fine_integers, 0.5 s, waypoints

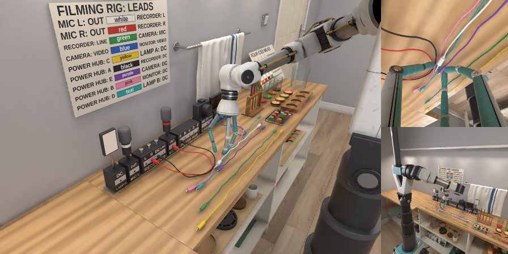R 435 -194 60, -8 25 -96, -99 -13 5, 17, tips 0 -32 200, 6 3 199, -6 3 200. Base. Camera 48 555 600, 52 -72 -46, -81 -59 0
43515,-19371,5950,-22345,19769,3451,1742,0,-3192,19998,562,343,19945,-593,338,19987,0,0,0

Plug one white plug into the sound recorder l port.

43495,-19325,5943,-22347,19768,3451,1033,0,-2213,20045,460,327,19924,-484,252,20027,-10,11,-1
